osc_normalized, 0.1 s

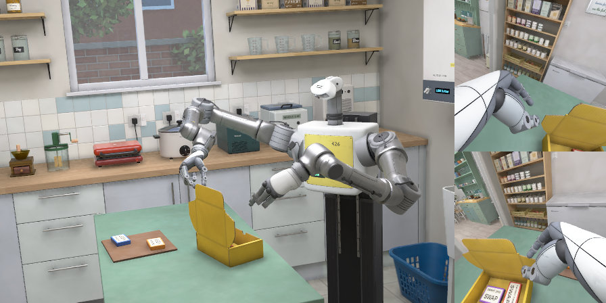R 656 -255 228, 31 63 -71, 90 -43 1, 9, tips 16 32 133, 17 68 135, 7 47 80, -11 43 71. L 782 80 240, 2 -74 -67, -100 -3 0, 13, tips 15 -30 134, 17 -71 135, 7 -47 80, -11 -43 71. Base. Camera 2143 1006 713, -78 -59 -19, -59 80 -6

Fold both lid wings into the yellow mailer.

[0.045, -0.068, -0.052, 0.026, -0.009, -0.038, 0.74, 0.000, 0.000, 0.000, 0.000, 0.000, 0.000, 0.000, 0.000, 0.000, 0.000, 0.000, 0.000, 0.056, -0.095, -0.070, -0.002, 0.003, -0.108, 0.75, 0.000, 0.000, 0.000, 0.000, 0.000, 0.000, 0.000, 0.000, 0.000, 0.000, 0.000, 0.000, 0.000, 0.000, 0.000]
